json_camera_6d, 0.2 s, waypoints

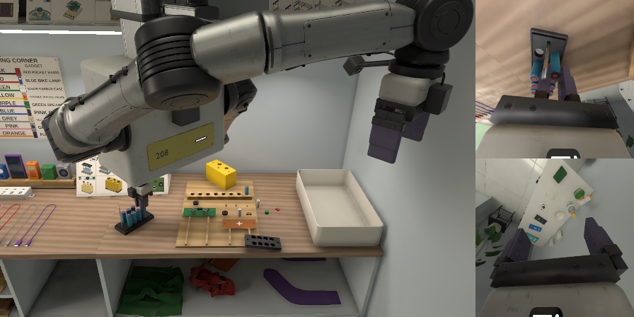R 241 -27 531, -2 88 47, 69 -33 64, 94. L -398 188 1455, -2 88 47, 80 30 -53, 16. Base. Camera 944, 2 -88 -47
{"right": {"position": [0.241, -0.027, 0.531], "rotation": [-0.721, -0.337, 0.605, 0.692, -0.328, 0.643], "gripper": 0.094}, "left": {"position": [-0.398, 0.188, 1.455], "rotation": [0.606, -0.366, 0.706, 0.795, 0.298, -0.528], "gripper": 0.016}, "base": [0.000, 0.000, 0.000]}

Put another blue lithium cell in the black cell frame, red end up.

{"right": {"position": [0.242, -0.027, 0.530], "rotation": [-0.722, -0.336, 0.605, 0.692, -0.328, 0.643], "gripper": 0.094}, "left": {"position": [-0.398, 0.195, 1.459], "rotation": [0.606, -0.366, 0.706, 0.795, 0.299, -0.528], "gripper": 0.000}, "base": [0.000, 0.000, 0.000]}
